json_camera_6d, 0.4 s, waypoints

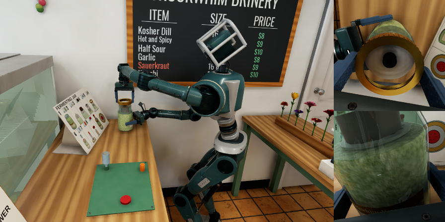R -282 66 1453, -89 25 -38, -45 -33 83, 100. L -272 -67 1406, -4 93 35, -100 -2 -5, 91. Base. Camera 1454, 5 -93 -36
{"right": {"position": [-0.282, 0.066, 1.453], "rotation": [-0.080, -0.908, -0.411, -0.453, -0.334, 0.826], "gripper": 0.100}, "left": {"position": [-0.272, -0.067, 1.406], "rotation": [0.042, 0.356, -0.934, -0.999, -0.018, -0.052], "gripper": 0.091}, "base": [0.000, 0.000, 0.000]}

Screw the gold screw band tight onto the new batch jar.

{"right": {"position": [-0.283, 0.068, 1.454], "rotation": [-0.085, -0.907, -0.413, -0.453, -0.334, 0.827], "gripper": 0.090}, "left": {"position": [-0.272, -0.059, 1.408], "rotation": [0.045, 0.362, -0.931, -0.998, -0.022, -0.057], "gripper": 0.081}, "base": [0.000, 0.000, 0.000]}
